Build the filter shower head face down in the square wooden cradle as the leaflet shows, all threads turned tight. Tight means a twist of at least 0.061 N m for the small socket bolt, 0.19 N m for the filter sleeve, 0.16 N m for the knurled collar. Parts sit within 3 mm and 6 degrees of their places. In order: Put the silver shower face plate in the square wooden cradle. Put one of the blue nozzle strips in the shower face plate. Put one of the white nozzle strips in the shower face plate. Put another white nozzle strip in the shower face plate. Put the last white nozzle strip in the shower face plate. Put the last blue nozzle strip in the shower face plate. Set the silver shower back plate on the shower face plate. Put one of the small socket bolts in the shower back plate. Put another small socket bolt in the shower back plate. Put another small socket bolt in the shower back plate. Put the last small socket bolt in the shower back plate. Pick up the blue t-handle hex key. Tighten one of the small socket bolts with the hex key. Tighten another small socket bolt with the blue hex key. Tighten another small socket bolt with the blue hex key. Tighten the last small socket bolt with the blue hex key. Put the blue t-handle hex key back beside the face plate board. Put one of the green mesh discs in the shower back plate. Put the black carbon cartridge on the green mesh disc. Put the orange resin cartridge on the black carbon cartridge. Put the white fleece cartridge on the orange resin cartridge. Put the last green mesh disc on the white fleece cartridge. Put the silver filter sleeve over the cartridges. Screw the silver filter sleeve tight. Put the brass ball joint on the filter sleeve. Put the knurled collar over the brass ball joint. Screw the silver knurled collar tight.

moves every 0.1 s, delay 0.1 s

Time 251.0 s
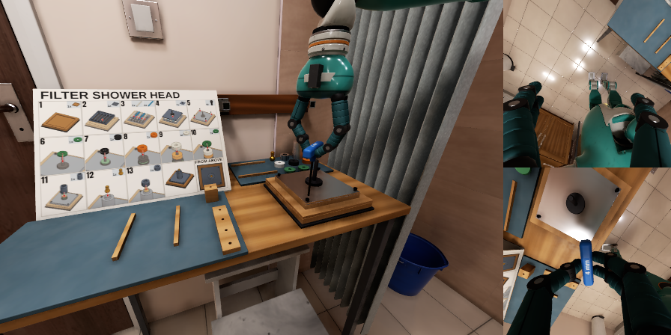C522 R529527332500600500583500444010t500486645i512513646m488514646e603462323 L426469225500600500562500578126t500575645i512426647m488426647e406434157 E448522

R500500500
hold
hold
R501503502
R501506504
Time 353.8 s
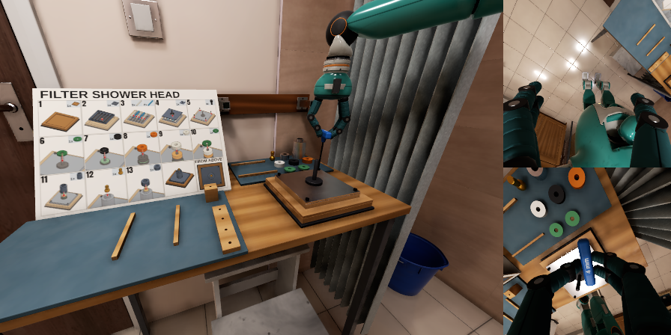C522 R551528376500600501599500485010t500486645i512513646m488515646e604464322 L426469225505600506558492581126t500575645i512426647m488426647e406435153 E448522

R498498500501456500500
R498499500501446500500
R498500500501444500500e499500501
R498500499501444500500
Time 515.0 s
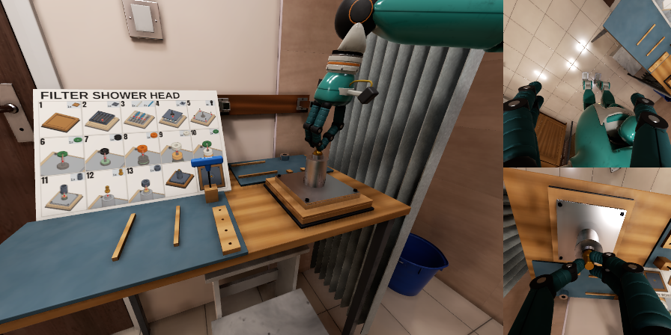C522 R541531354494599513414501450005t500489646i512511647m488510646e613482316 L426470225505600506558492581126t500575645i512426647m488426647e406435153 E448522

Rt500498500i500501500m500501500
Rt500497500i500503500m500503500
Rt500496500i500504500m500504500
Rt500495500i500505500m500505500
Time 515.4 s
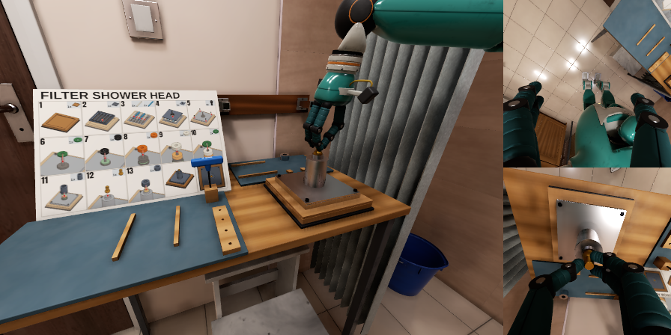C522 R541531354494599513414501450008t500487646i512513647m488512647e613482316 L426470225505600506558492581126t500575645i512426647m488426647e406435153 E448522

Ri500503500
hold
hold
hold
hold
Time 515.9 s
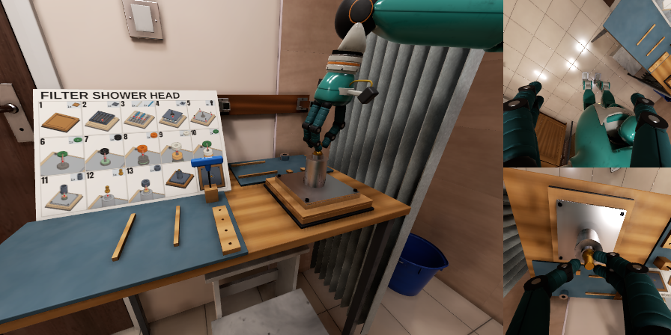C522 R541531354494599513414501450018t500482646i512517647m488517647e613482316 L426470225505600506558492581126t500575645i512426647m488426647e406435153 E448522

hold
R500491500
R500482502t500497500i500503500m500504500
R499481515501503500500t500488500i500512500m500512500
R498487530502507501500
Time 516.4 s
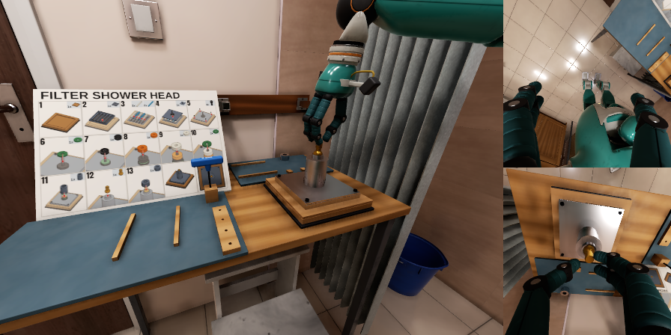C522 R541526355493599513413501450021t500480646i512519647m488519647e612481316 L426469225504600506558492581126t500575645i512426647m488426647e406435153 E448522

R497499542502508501500
R496509548502507501500
R495515549502507501500e480479516
R495516547503507501500e479476515
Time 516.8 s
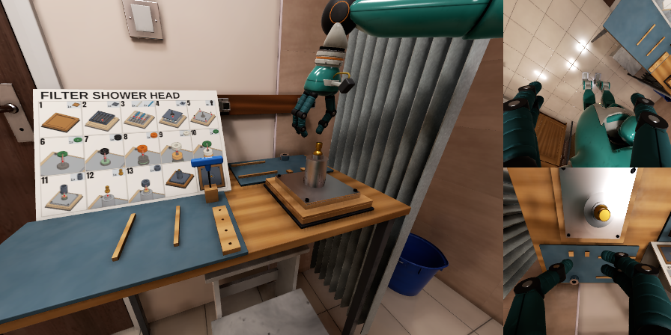C522 R540526373494598517408501460041t500470646i512529647m488529647e607475322 L426469225504600506558492581126t500575645i512426647m488426647e406435153 E448522

R496514538503506501500e480476512
R497511529502505501500e482476509
R498510525502505501500e484487509
R498508527502504501500e488508510
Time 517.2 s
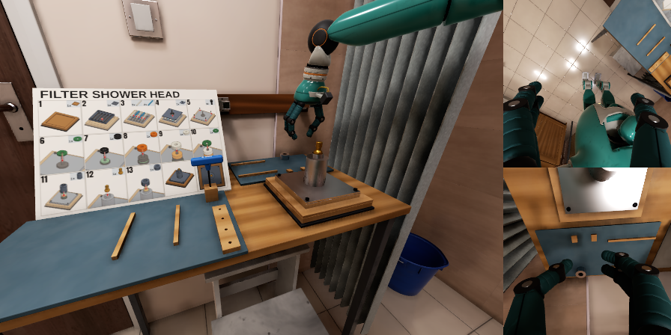C522 R538531389495598520405502468042t500470646i512529647m488529647e597464327 L426469225504600506558492581126t500575645i512426647m488426647e405435153 E448522

R497510531502504501500e487532513 Le499500500
R495513535502505501500e483546514
R495515538502506501500e476543514
R495518542503507501500
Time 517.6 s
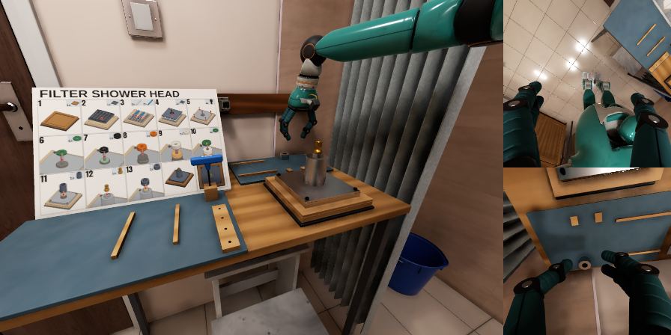C522 R537536403495597522403500475042t500470646i512529647m488529647e591474332 L426469225505600506558492581126t500575645i512426647m488426647e405435153 E448522

R495521543503507501500
R495529537503507500500
R496529530503506500500
R499526518
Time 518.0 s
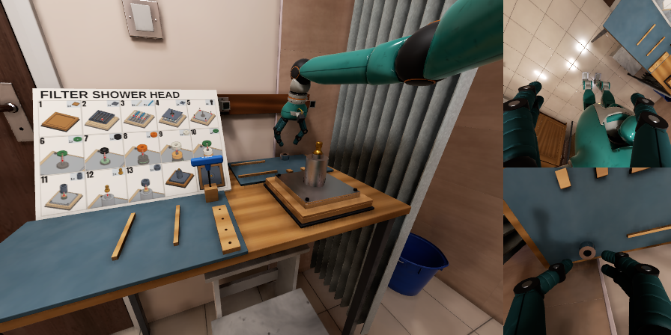C522 R536547419496597526401500485042t500470646i512529647m488529647e575488338 L426469225505600506558492581126t500575645i512426647m488426647e406435153 E448522

R501519509
R501510503
hold
hold
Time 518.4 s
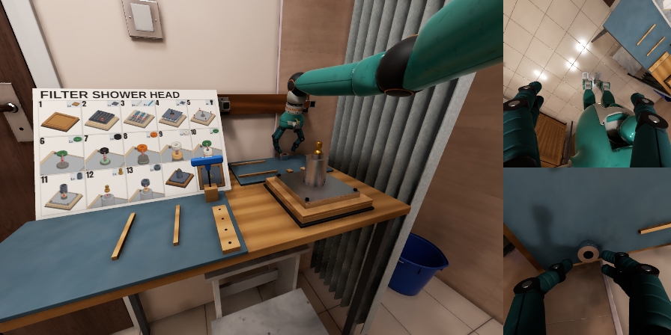C522 R536553423497596527401500487042t500470646i512529647m488529647e568493339 L426469225504600506558492581126t500575645i512426647m488426647e406435153 E448522

hold
hold
R500504501501501499500
R499509501501501498500
R499511500
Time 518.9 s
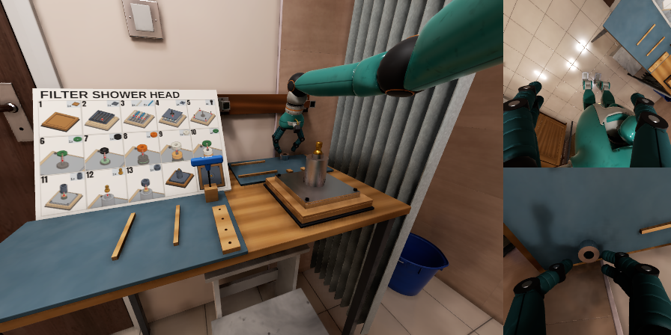C522 R536554423497596528401501487042t500470646i512529647m488529647e568493339 L426469225504600506558492581126t500575645i512426647m488426647e406435153 E448522

R500510500
R501510500
R500509500
R500505500
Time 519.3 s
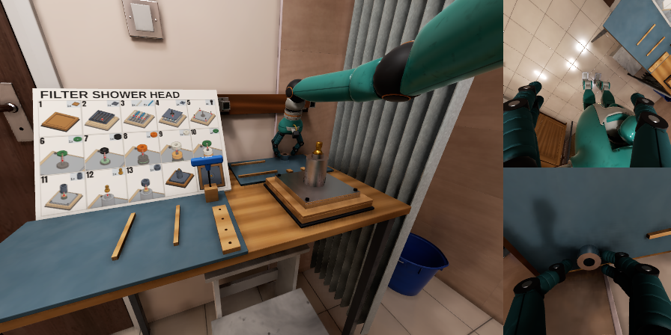C522 R536558423499596528401502488042t500470646i512529647m488529647e567495339 L426469225505600506558492581126t500575645i512426647m488426647e406435153 E448522

hold
R500500500
Rt500506500i500494500m500495500
hold
Rt500506500i500494500m500495500
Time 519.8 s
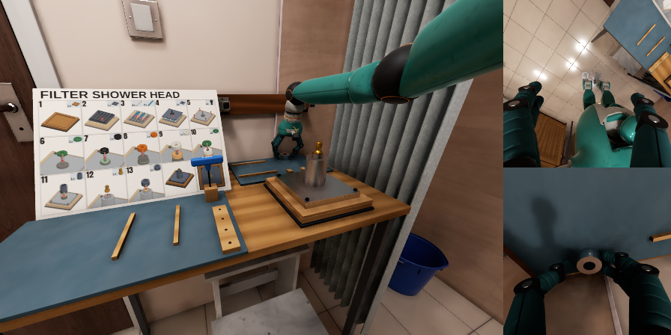C522 R536560423499596528401502488039t500471646i512528647m488528647e567496339 L426469225505600506558492581126t500575645i512426647m488426647e406435153 E448522

Rt500506500i500494500m500495500
Rt500503500i500497500m500495500
Rt500501499i500499499m500498500
Rt500506498i500495498m500497499
Rt500510497i500492498m500494498
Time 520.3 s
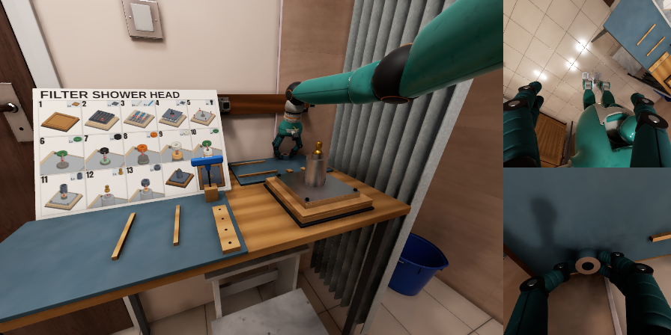C522 R536560423499596528401502488030t500476646i512523647m488523647e567496339 L426469225505600506558492581126t500575645i512426647m488426647e406435153 E448522

Rt500513496i500490497m500492497
hold
Rt500512496i500490497
hold
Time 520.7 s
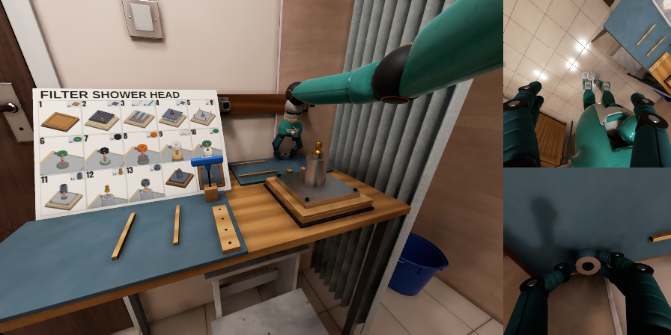C522 R536560423499596528401502488027t500477646i512522647m488522646e567496339 L426469225505600506558492581126t500575645i512426647m488426647e406435153 E448522

hold
R500494499
R500489497
R502485489
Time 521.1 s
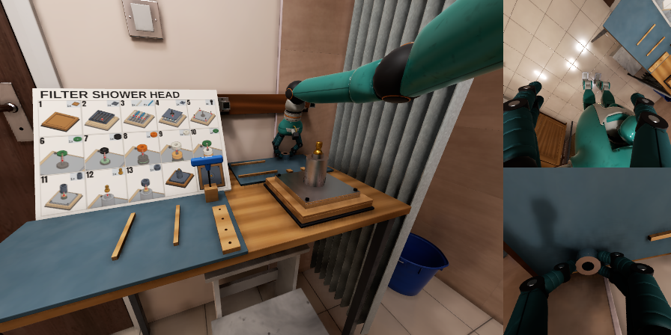C522 R536558423499596528401502488027t500477646i512522647m488522646e567496339 L426469225505600506558492581126t500575645i512426647m488426647e406435153 E448522

R502485479
R504480468499500500500
R504476459
R504473453499500501500
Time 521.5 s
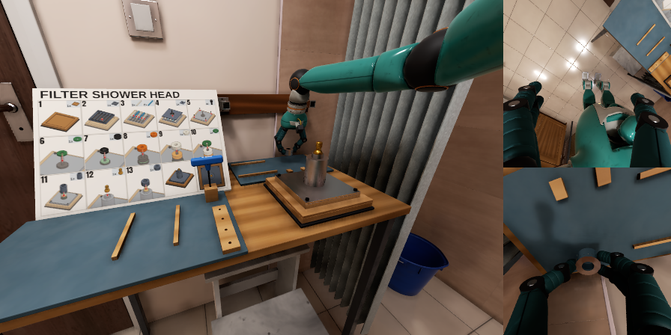C522 R537550412499596528401502488027t500478646i512522647m488522646e579491337 L426469225505600506558492581126t500575645i512426647m488426647e406435153 E448522

R504473452498500501500
R504475456e528453486
R503477460e521463486 Le499500500
R502478461e521485485 Le499500500
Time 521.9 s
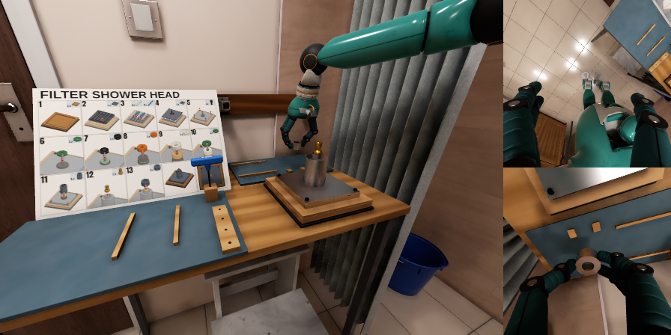C522 R538539393498596528401502487027t500478646i512522647m488522646e594474330 L426469225505600506558492581126t500575645i512426647m488426647e405435153 E448522

R504477461498501501500e523504484 Le499500500
R505477458
R505473456
R504472454
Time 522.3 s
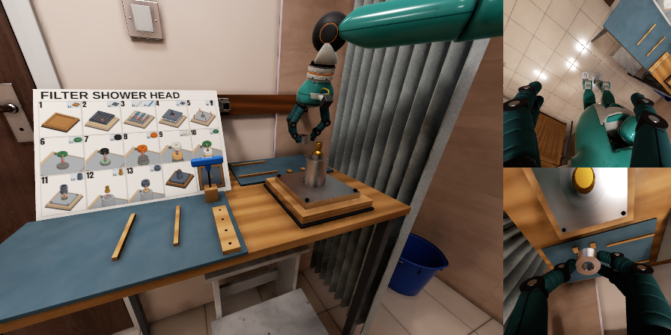C522 R539530375497596526401500488027t500478646i512522647m488522646e604473324 L426470225505600506558492581126t500575645i512426647m488426647e405436153 E448522

R504478455499500500500e514508487
R504484459e511505489 Le501497498
R503495470
R501505482
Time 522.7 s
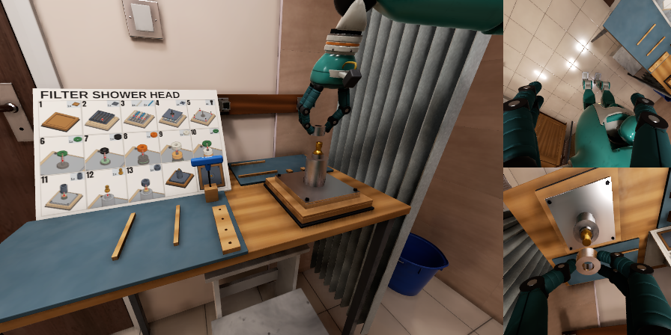C522 R540521357497597526401500488027t500478646i512522647m488522646e611477318 L426469225505600506558492581126t500575645i512426647m488426647e406435153 E448522

R500509492
R499507498499500500500
R500504500
hold
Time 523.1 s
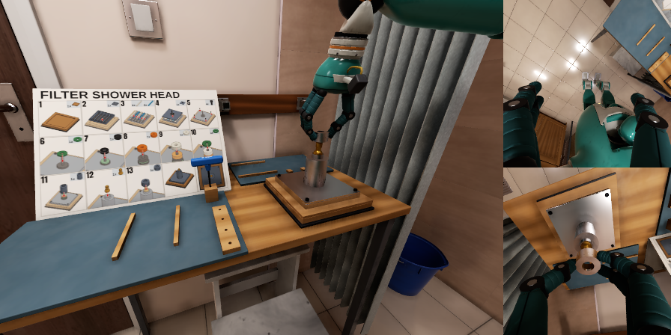C522 R540524353497597525401500488027t500478646i512522647m488522646e613479316 L426469225505600506558492581126t500575645i512426647m488426647e406435153 E448522

hold
hold
R500506501498500499500
R500511502496500498500
R500511502497500498500
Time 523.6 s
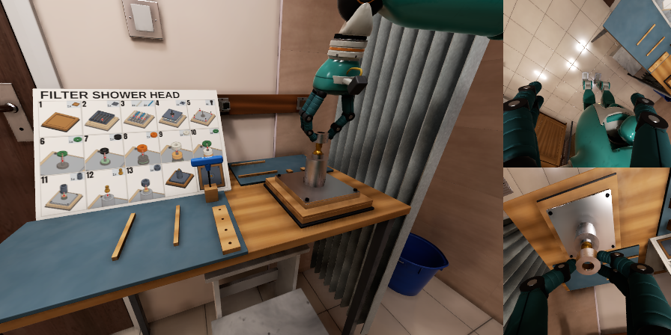C522 R540525354498597524401501488027t500478646i512522647m488522646e612479316 L426469225504600506558492581126t500575645i512426647m488426647e406435153 E448522

R500508501
R501507500
R501506500
R500506500
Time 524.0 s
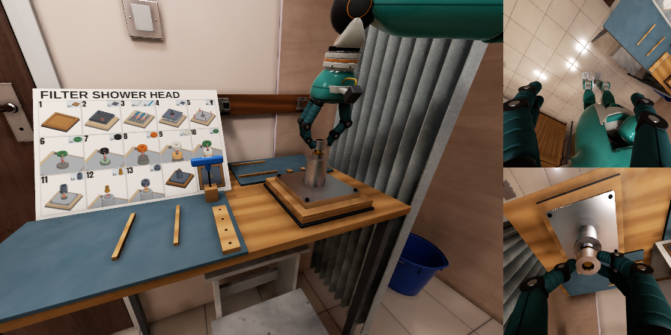C522 R541529354499598521401502488027t500478646i512522647m488522646e612478317 L426469225505600506558492581126t500575645i512426647m488426647e406435153 E448522

R499506500
R500504500
R500501500
hold
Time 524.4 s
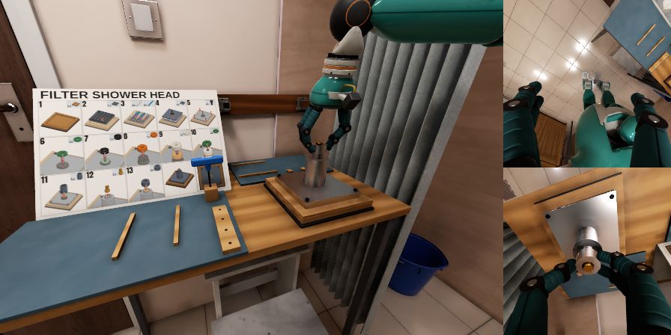C522 R541532354499598521401502488027t500478646i512522647m488522646e612479317 L426469225505600506558492581126t500575645i512426647m488426647e406435153 E448522

hold
R500500499
R500501499
hold
R500502500500499500500
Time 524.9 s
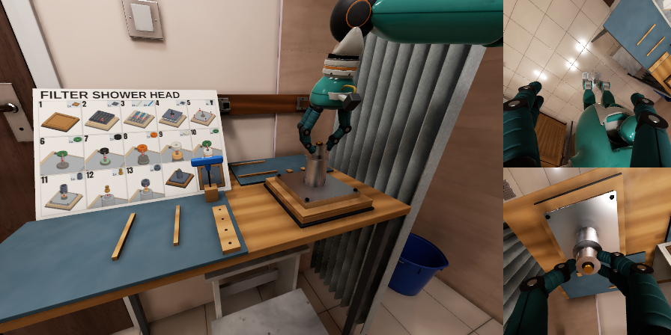C522 R541532354499598521401502488027t500478646i512522647m488522646e612479317 L426469225505600506558492581126t500575645i512426647m488426647e406435153 E448522

R500502500500492500500
R501501500500485500500
R501500500500482500500
R500500501500482500500
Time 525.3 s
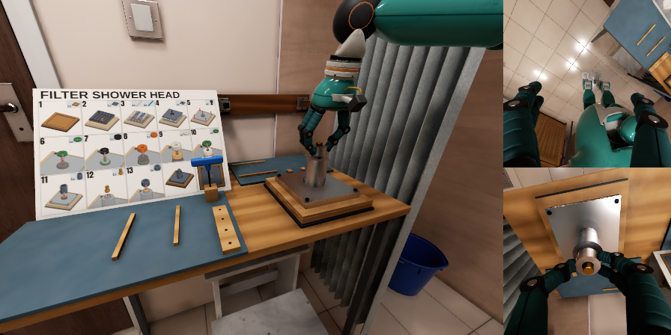C522 R541533354496598521404502473027t500478646i512522647m488522646e613480316 L426469225505600506558492581126t500575645i512426647m488426647e406435153 E448522

R500500501500481500500
R501500500501481500500
R501500500501482500500
R500501500500483500500
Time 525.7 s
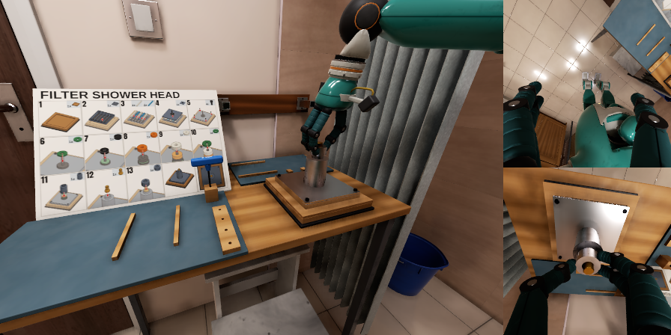C522 R541533354491598519415502448027t500478646i512522647m488522646e615482314 L426469225505600506558492581126t500575645i512426647m488426647e406435153 E448522

R500502501500489500500
R500503500
hold
hold
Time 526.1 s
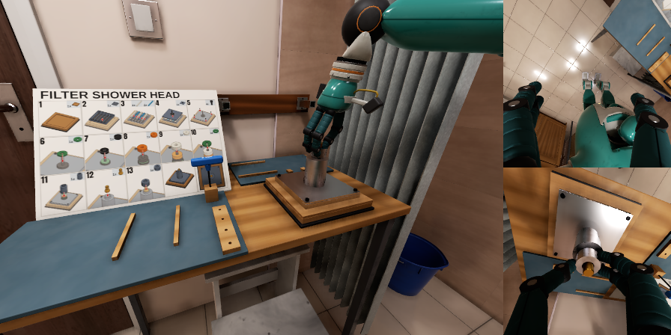C522 R541534354489598518422502437027t500478646i512522647m488522646e615483313 L426469225505600506558492581126t500575645i512426647m488426647e406435153 E448522

R500500500
hold
Rt500509497i500493498m500494498
Rt500503499i500497499m500498499
Rt500499500i500501500m500501500
Rt500498500i500502500m500502500
Rt500497500i500503500m500503500
Rt500496500i500504500m500504500
Rt500495500i500504500m500504500
hold
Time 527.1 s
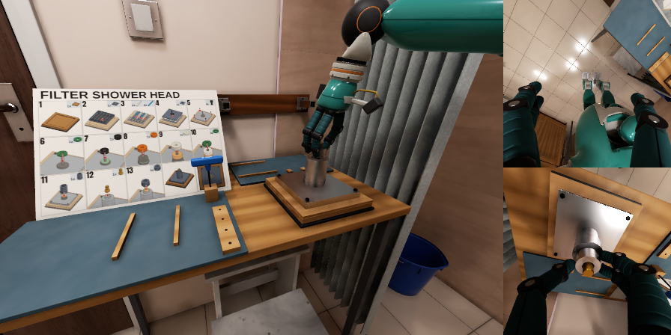C522 R541534354489598518422502437034t500474646i512526647m488525646e615483313 L426469225505600506558492581126t500575645i512426647m488426647e406435153 E448522

hold
hold
R500500500499500500500
R500501501495500497500
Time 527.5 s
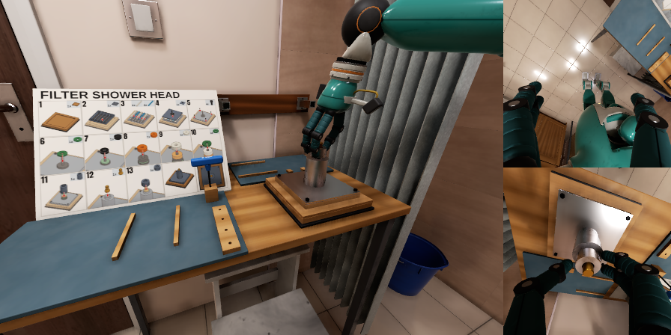C522 R541534354489598517422502437041t500470646i512528647m488528646e615483313 L426469225505600506558492581126t500575645i512426647m488426647e406435153 E448522

R499501501491500494500
R498501501488500493500e483475518
R498501501488500493500
R499500501493500495500
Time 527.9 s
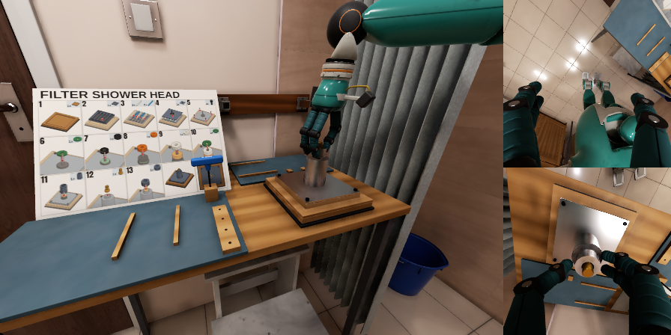C522 R541534354497600504422500437041t500470646i512528647m488528646e611476318 L426469225505600506558492581126t500575645i512426647m488426647e406434153 E448522

hold
hold
hold
R501500500
Rt500505500i500495500m500496501
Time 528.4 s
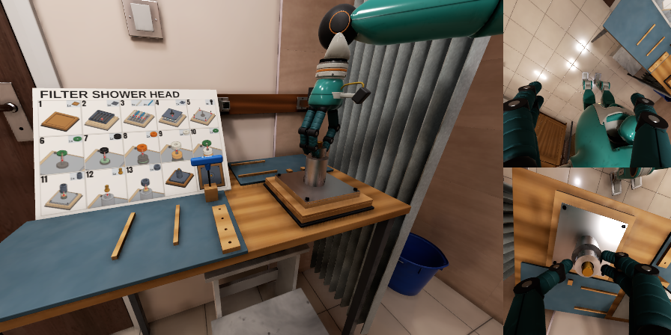C522 R540534354500600500422500437041t500470646i512528647m488528646e607472321 L426469225504600506558492581126t500575645i512426647m488426647e406435153 E448522

R501500500i500494500
Rt500506500i500494500m500495500
Rt500506500i500494500m500494500
Rt500506500i500494500m500494500
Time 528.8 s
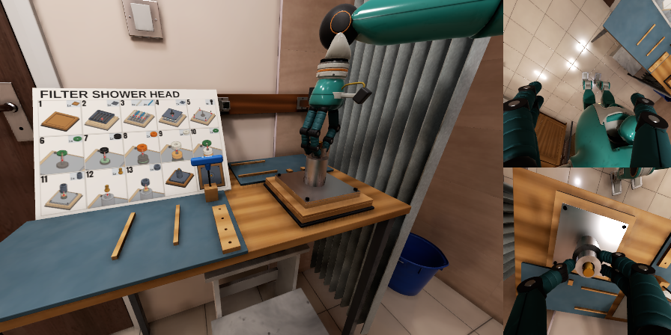C522 R541534354500600500422500437032t500475646i512523647m488525647e608473320 L426469225505600506558492581126t500575645i512426647m488426647e406435153 E448522

Rt500504499i500496499m500497499
Rt500512496i500491497m500491497
Rt500520492i500485494m500485494
R500500500500504500500t500522491i500483494m500483494
R500500500499523500500t500522491i500482494m500482494
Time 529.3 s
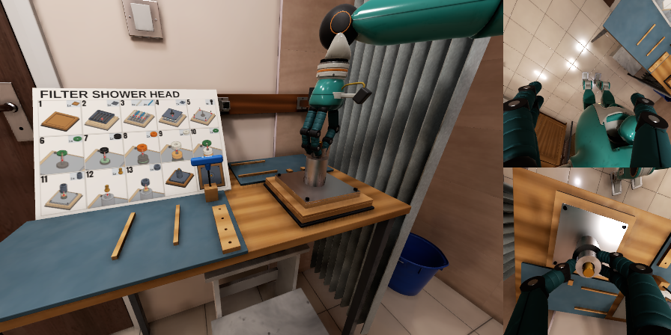C522 R541534354500600500422500438026t500478646i512521647m488522647e608473320 L426469225505600506558492581126t500575645i512426647m488426647e406435153 E448522

R500500500499543500500
R500500500499553500500t500522491
R500500500499556500500
R500500500499556500500
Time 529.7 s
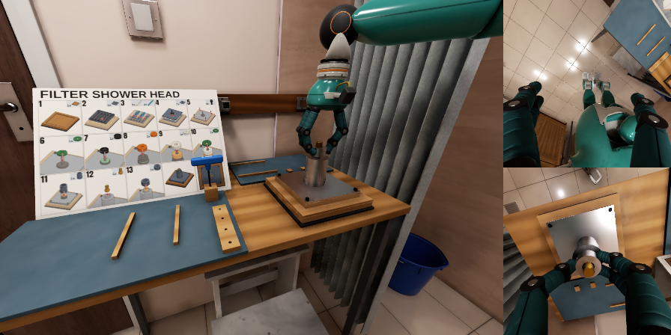C522 R541534354500600500400500495025t500478645i512521647m488522647e608473320 L426469225505600506558492581126t500575645i512426647m488426647e406435153 E448522

R500500500499555500500e500498500
R500500500499556500500
R500500500498556500500
R500500500498556500500
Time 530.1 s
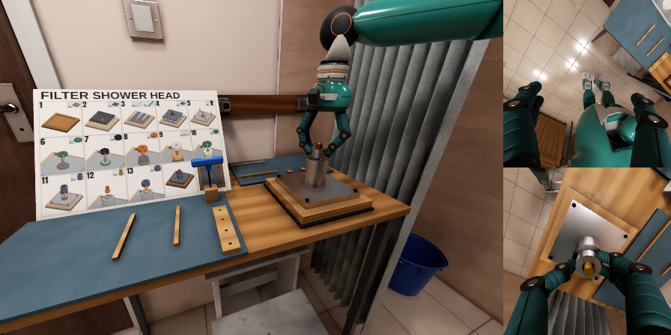C522 R541535354500600500429499570025t500478645i512521647m488522647e608473320 L426469225505600506558492581126t500575645i512426647m488426647e406435153 E448522

R500500500499556499500e500496500
R500500500499556499500
R500500500499556500500
R500500500499556500500
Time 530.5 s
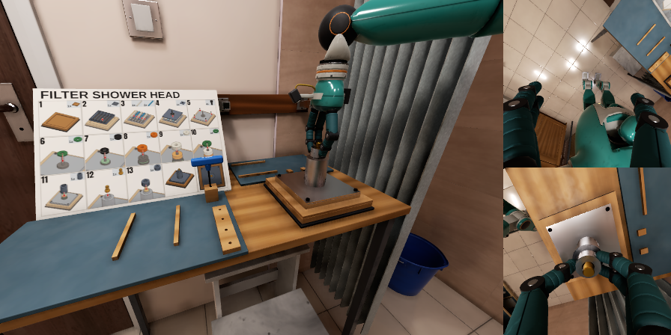C522 R540534354500600500503500600025t500478645i512521647m488521647e608472321 L426469225505600506558492581126t500575645i512426647m488426647e406435153 E448522

R500500500498556500500e500496500
R500500500498555500500
R500500500499556500500
R500500500499556500500
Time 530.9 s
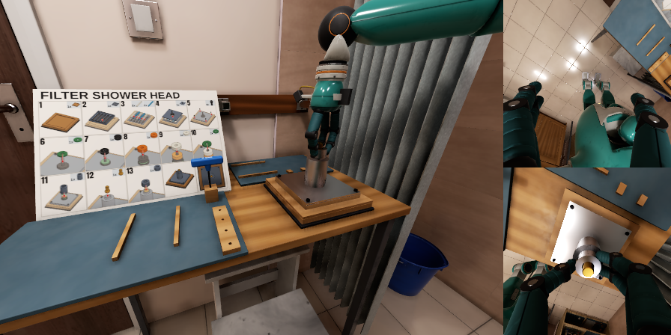C522 R540535354500600500575500566025t500478645i512521647m488521647e607471321 L426469225505600506558492581126t500575645i512426647m488426647e406435153 E448522

R500500500499552500500
R500500500499533500500
Rt500517493i500487495m500487496
R500500500500502501500t500506498i500495499m500496499
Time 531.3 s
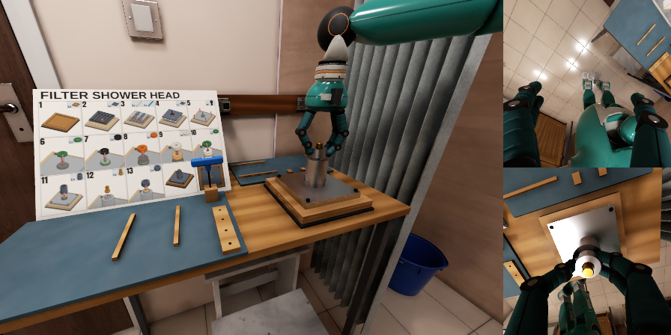C522 R540535354501600500599499511025t500478645i512521647m488521647e607471321 L426469225505600506558492581126t500575645i512426647m488426647e406435153 E448522

Rt500499500i500501500m500501500
Rt500498500i500502500m500502500
Rt500497500i500503500m500503500
Rt500497500i500504500m500504500
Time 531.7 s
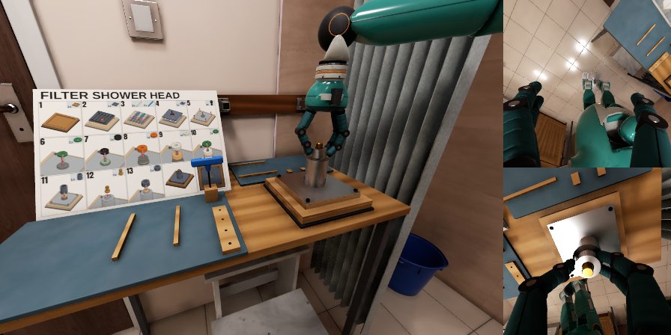C522 R540535354500600500599500511030t500475646i512523647m488523647e607472321 L426469225505600506558492581126t500575645i512426647m488426647e406435153 E448522

Rt500496500i500506500m500505500
Ri500504500m500503500
Ri500502500m500501500
hold
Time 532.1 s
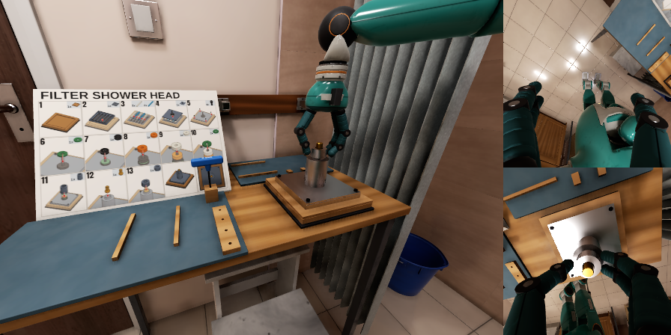C522 R540535354500600500599500511039t500471646i512528647m488528647e607472321 L426469225505600506558492581126t500575645i512426647m488426647e406435153 E448522

R500500500500496500500
R500500499500476500500e501497499
R500500499501455500500
R500500499501444500500
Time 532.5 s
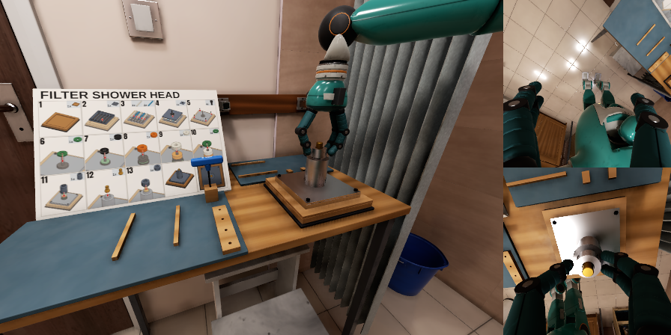C522 R540534354500600500594500534039t500471646i512528647m488528647e607471321 L426469225505600506558492581126t500575645i512426647m488426647e406434153 E448522

R500499500501442500500
R501500500501442500500
R501500500501442500500e500500500
R501500500501442500500
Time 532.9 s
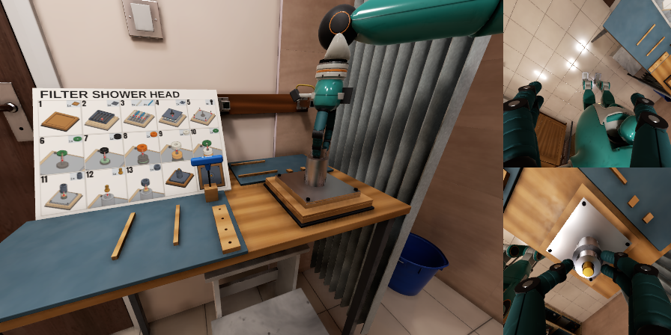C522 R540534354500600500536500593039t500471646i512528647m488528647e608472321 L426469225504600506558492581126t500575645i512426647m488426647e406435153 E448522

R501500500501443500500
R501501500501442501500e501501499
R500500500501442501500
R500500500501442500500
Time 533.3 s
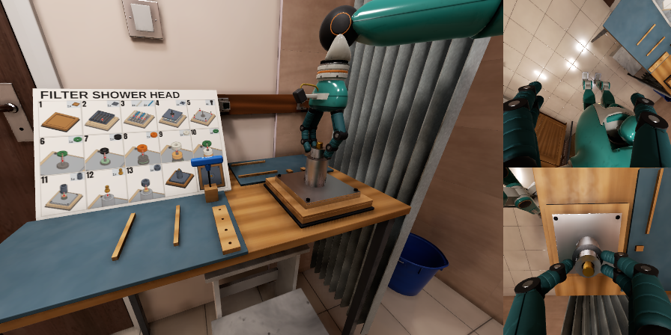C522 R541534354500600500453500588039t500471646i512528647m488528647e608473320 L426469225505600506558492581126t500575645i512426647m488426647e406435153 E448522

R500500500501442500500
R501500501501442500500
R501500501502442500500e501500499
R500500501501442500500
